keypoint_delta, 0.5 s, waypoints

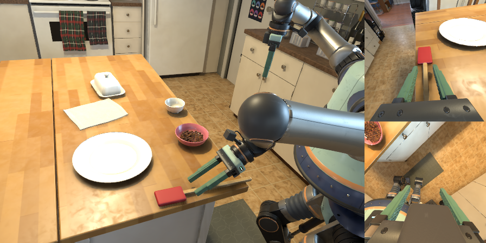R 354 345 942, 0 100 0, 37 0 93, 80. L 88 538 518, -77 56 -29, -35 1 94, 40. Camera 1427, 5 54 84, 100 -9 0

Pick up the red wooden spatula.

R500500500500500501500500501 L503507501501503503500503502
